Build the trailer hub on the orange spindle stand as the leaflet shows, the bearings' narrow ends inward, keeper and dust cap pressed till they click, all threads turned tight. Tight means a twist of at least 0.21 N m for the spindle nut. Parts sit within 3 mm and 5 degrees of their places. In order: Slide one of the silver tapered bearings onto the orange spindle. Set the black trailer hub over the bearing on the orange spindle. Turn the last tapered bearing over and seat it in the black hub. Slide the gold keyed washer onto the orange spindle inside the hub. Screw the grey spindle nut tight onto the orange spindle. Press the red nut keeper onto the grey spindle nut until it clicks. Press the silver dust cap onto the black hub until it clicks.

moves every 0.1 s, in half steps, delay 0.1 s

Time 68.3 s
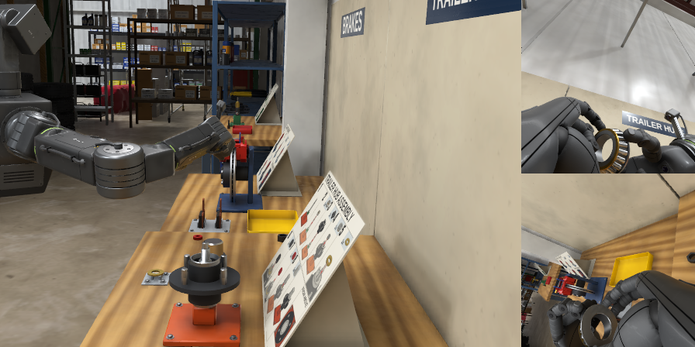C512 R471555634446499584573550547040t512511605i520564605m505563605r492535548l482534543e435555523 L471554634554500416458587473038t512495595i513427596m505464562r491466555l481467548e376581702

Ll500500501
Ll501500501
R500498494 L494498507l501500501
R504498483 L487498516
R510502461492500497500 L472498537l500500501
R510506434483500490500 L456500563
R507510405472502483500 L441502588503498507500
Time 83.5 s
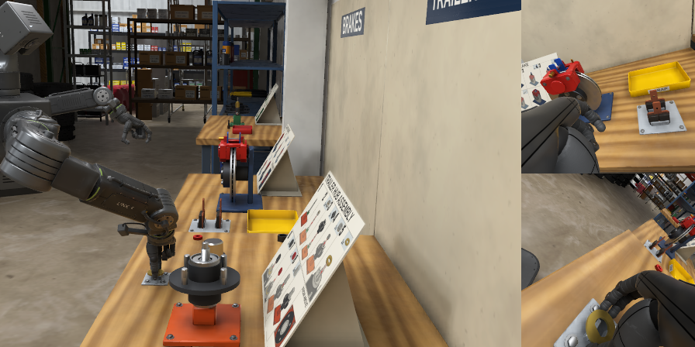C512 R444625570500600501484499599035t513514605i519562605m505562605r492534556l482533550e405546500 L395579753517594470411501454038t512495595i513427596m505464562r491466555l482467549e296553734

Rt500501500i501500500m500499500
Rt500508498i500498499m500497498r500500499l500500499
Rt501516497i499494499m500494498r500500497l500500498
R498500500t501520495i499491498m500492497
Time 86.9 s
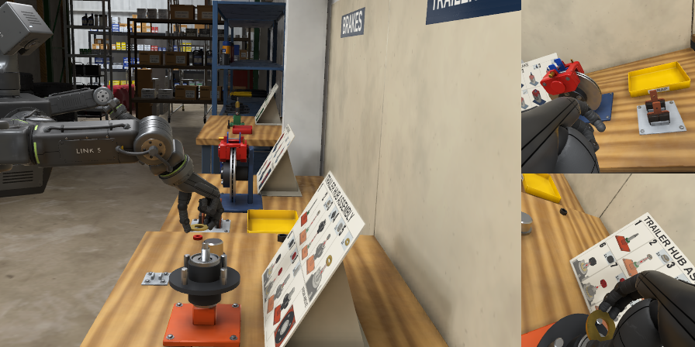C512 R477581516500600503584498554031t513516605i520560605m505560605r491536547l482535543e385541496 L395579753517594470411501454038t512495595i513427596m505464562r491466555l482467549e297553734

R513506473
hold
hold
hold
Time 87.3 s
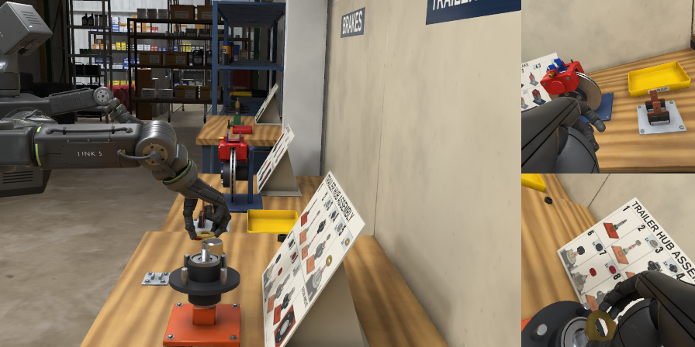C512 R479582512501600502587498550031t513516605i520560605m505560605r491536547l482535543e386541496 L395579753517594470411501454038t512495595i513427596m505464562r491466555l482467549e297553734

hold
R498506498500498502500
R498516496502496502500
R500528496
R500534498
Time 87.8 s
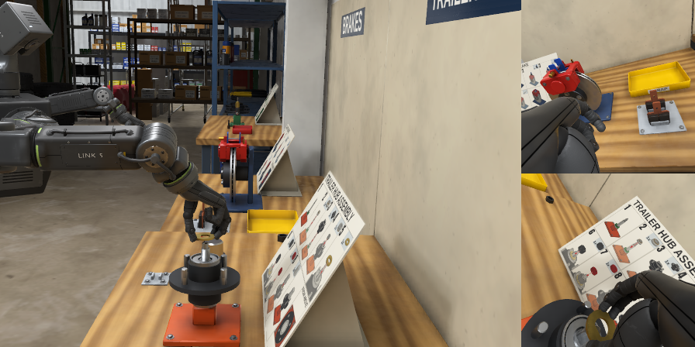C512 R479584512500600502586499551031t513516605i520560605m505560605r491536547l482535543e386541496 L395579753517594470411501454038t512495595i513427596m505464562r491466555l482467549e297553734

R498532498
R498528500
R498526500
R498522500
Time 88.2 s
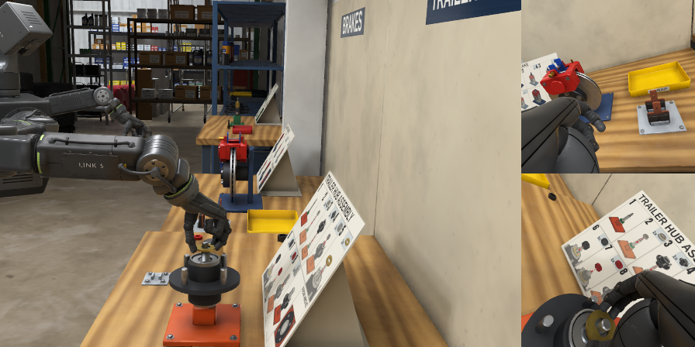C512 R479589512500600503586499552031t513516605i520560605m505560605r491536547l482535543e386542496 L395579753517594470411501454038t512495595i513427596m505464562r491466555l482467549e297553734

R498516500
hold
hold
hold
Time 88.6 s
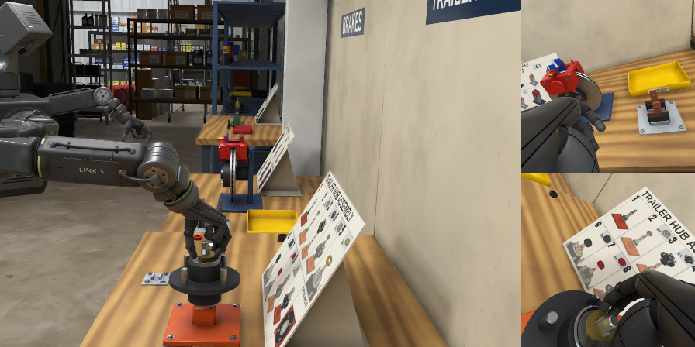C512 R479591512500600503586499552031t514516605i520560605m505560605r491536547l482535543e387542496 L395579753517594470411501454038t512495595i513427596m505464562r491466555l482467549e297553734

hold
Rt500509499i499495499m500495499
Rt500499500i500499500m500499500
Ri500501500m500501500
Rt500499500i500502500m500502500
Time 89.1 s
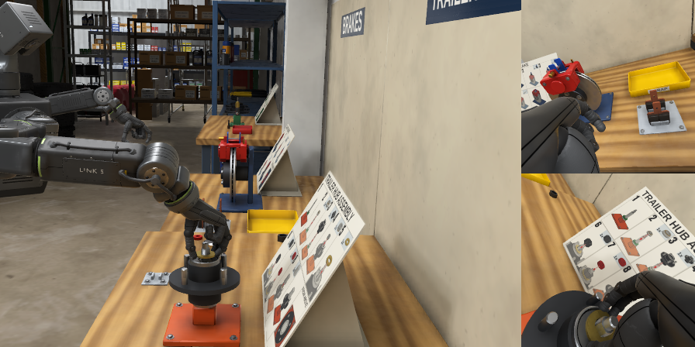C512 R479591512500600503586499552034t513515605i520561606m505561605r491536547l482535543e387542496 L395579753517594470411501454038t512495595i513427596m505464562r491466555l482467549e297553734

Rt500498500i500502500m500502500
Rt500497500i500503500m500503500
Rt500494500i500506500m500506500r500500502l500499502
Rt500496500i500505500m500505500r500499503l501498503
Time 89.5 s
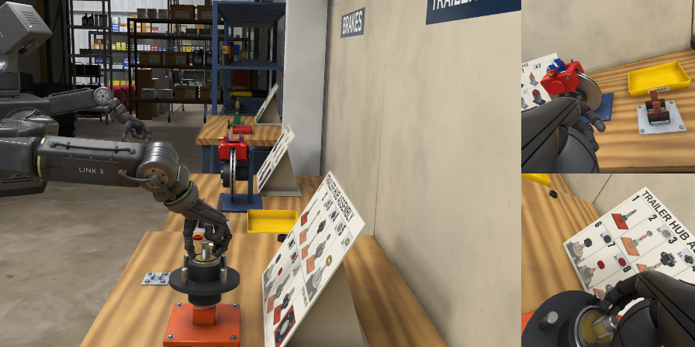C512 R479591512500600503586499552040t513512605i520565606m505565605r491536548l482535543e387542496 L395579753517594470411501454038t512495595i513427596m505464562r491466555l482467549e297553734

Rt499499500r500498504l500498504
Rm500501500r500499505
R498494498
R498486498r500500504l501500501
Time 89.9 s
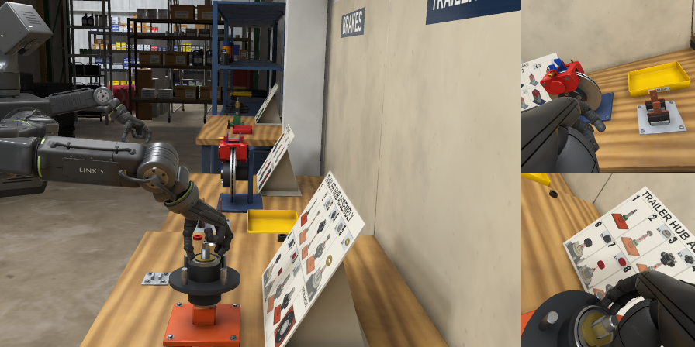C512 R479591512500600503586499552045t512511605i520568606m505568605r491534553l482533547e387542496 L395579753517594470411501454038t512495595i513427596m505464562r491466555l482467549e297553734

R498470498r500500502l501500501
R498452498l501500501
R496446498l500500501
R498450498l500500502
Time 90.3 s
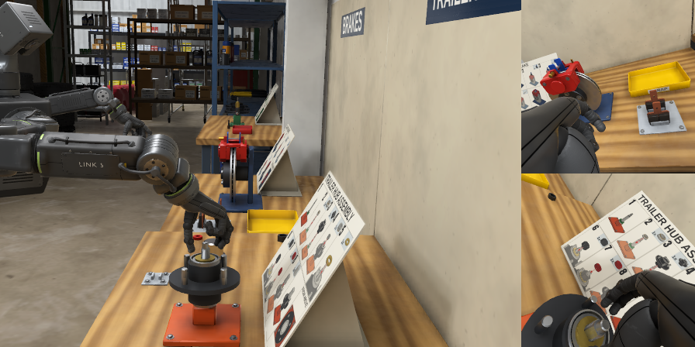C512 R479585512500600503586499552044t512511605i520568606m505568605r491534555l482533548e386541496 L395579753517594470411501454038t512495595i513427596m505464562r491466555l482467549e297553734

R498464498
R498478498
hold
hold
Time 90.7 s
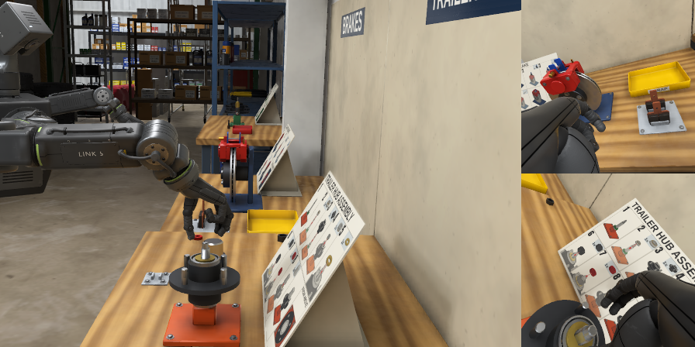C512 R479581512500600503586499552044t512511605i520568606m505568605r491534555l482533550e386541496 L395579753517594470411501454038t512495595i513427596m505464562r491466555l482467549e297553734

hold
hold
R501494512
R507486527500498500500
R518476554500496500500
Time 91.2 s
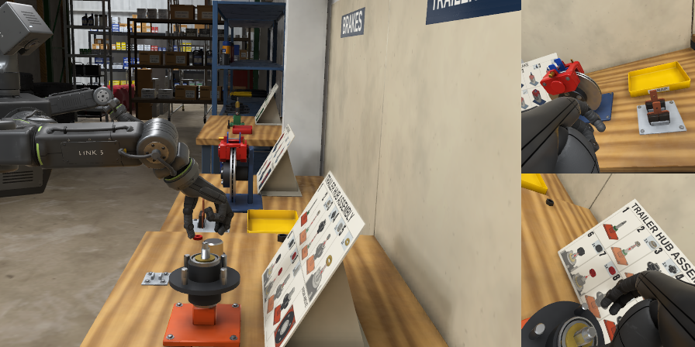C512 R479580513500600503586499552044t512511605i520568606m505568605r491534555l482533550e387540496 L395579753517594470411501454038t512495595i513427596m505464562r491466555l482467549e297553734

R526470582500494500500
R535470607500492500500
R541476626500490500500
R544488636500490500500
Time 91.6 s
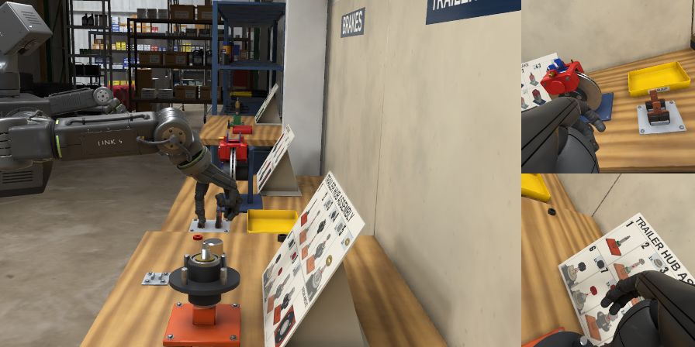C512 R485576528499600502583499555044t512511605i520568606m505568605r491534555l482533550e395539498 L395579753517594470411501454038t512495595i513427596m505464562r491466555l482467549e297553734

R545504640500490498500
R543520640500490498500
R542530638500490498500
R542540636500490498500
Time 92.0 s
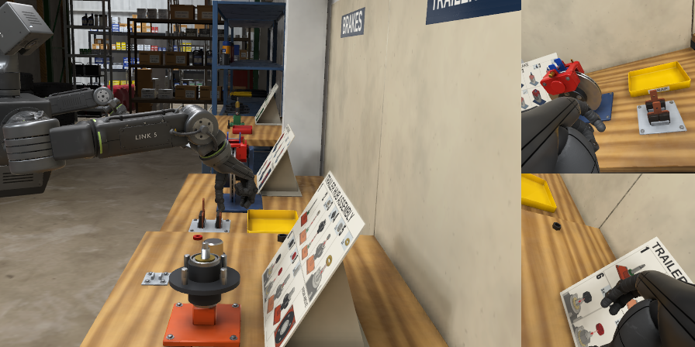C512 R492578550499600501580500560044t512511605i520568606m505568605r491534555l482533550e408541502 L395579753517594470411501454038t512495595i513427596m505464562r491466555l482467549e297553734

R544544636502490498500
R544546636502490498500
R544546636500490498500
R542546634500490498500
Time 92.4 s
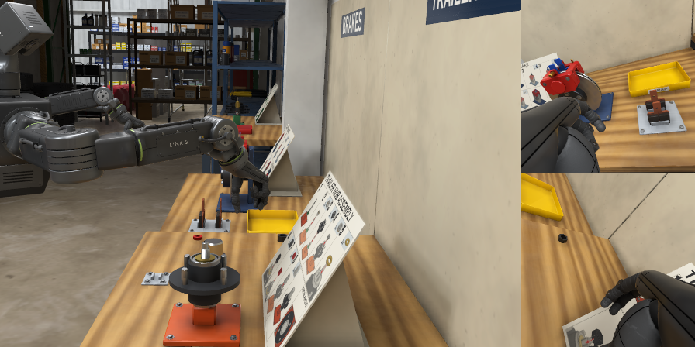C512 R499585572499600501577500564044t512511605i520568606m505568605r491534555l482533550e423547511 L395579753517594470411501454038t512495595i513427596m505464562r491466555l482467549e296553734

R542548634500490498500e589538583
R542548634500492498500
R544546634500492498500
R544546636500490498500
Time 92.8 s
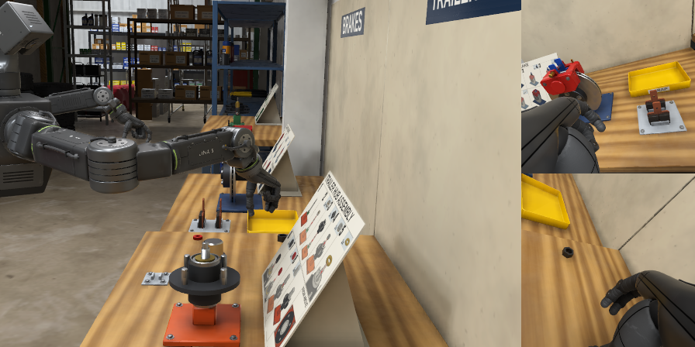C512 R507593593499600501574500568044t512511605i520568606m505568605r491534555l482533550e437554525 L395579753517594470411501454038t512495595i513427596m505464562r491466555l482467549e296553734

R544546636500490498500
R544546636500490498500
R544548634500490498500
R542548634498490498500
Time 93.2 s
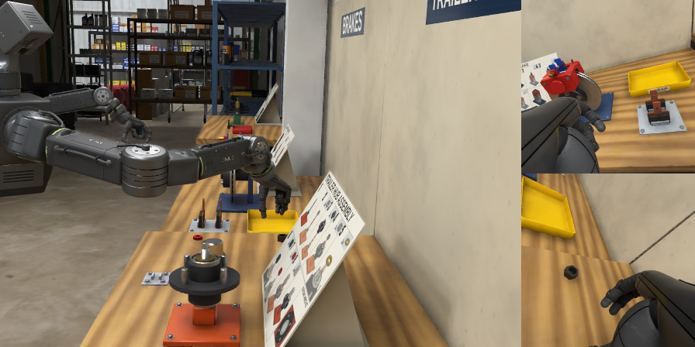C512 R513600612499600501570500571044t512511605i520568606m505568605r491534555l482533550e445558539 L395579753517594470411501454038t512495595i513427596m505464562r491466555l482467549e296553734

R542548632498492496500
R541544624500492496500e525512648
R537538611500492496500
R529528587
